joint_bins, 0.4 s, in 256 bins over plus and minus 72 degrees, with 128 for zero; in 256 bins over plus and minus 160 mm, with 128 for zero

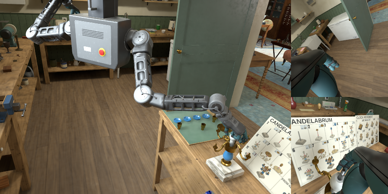R joints -41 18 93 86 46 -63 24, -75 -839 224, 34 -4 -94, -19 -98 -3, 54, tips 15 12 124, 23 81 126, 7 81 125, -10 40 66. L joints -35 69 84 123 90 -102 13, 325 501 572, 0 0 -100, -100 0 0, 96, tips 15 12 123, 21 -106 124, 4 -106 125, -13 -107 122. Torso joints 562. Base. Camera -1062 -793 861, 81 37 -46, 44 -89 6

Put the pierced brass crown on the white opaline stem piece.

122 131 135 135 131 117 133 144 128 128 128 128 128 128 128 128 128 128 128 128 128 128 128 128 128 128 128 255 128 128 128 128 128 128 128 128 128 128 128 128 128 128 128 128
